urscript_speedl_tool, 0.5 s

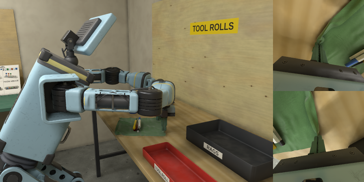R 135 472 1086, 0 100 1, 100 0 -7, 2. L 124 487 1274, 0 100 0, -88 0 -48, 3. Base. Camera 501, -1 24 97, 100 2 0

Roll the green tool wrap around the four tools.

speedl(in_tool([0.000, 0.000, 0.000, 0.00, 0.00, 0.00]), a=5) # right
rq_move(253) # right
speedl(in_tool([0.000, 0.000, 0.000, 0.00, 0.00, 0.00]), a=5) # left
rq_move(255) # left
set_base([0.000, 0.000, 0.000])
